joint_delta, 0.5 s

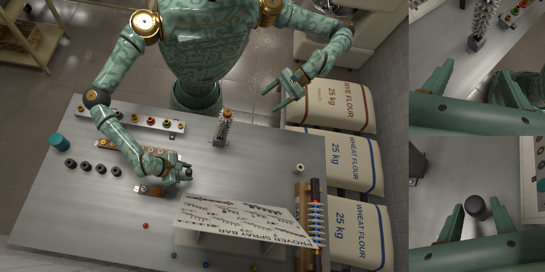R joints 77 50 -77 80 -83 69 -85, 580 -200 55, 10 70 -71, 99 -15 -1, 41. L joints 87 65 -63 125 -90 74 -46, 437 146 235, 11 -70 -70, -99 -15 -1, 70. Torso joints 255. Base. Camera 850 -275 1029, -38 17 -91, 27 96 6

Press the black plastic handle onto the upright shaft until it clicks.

R509505501508498508508460 B500500500
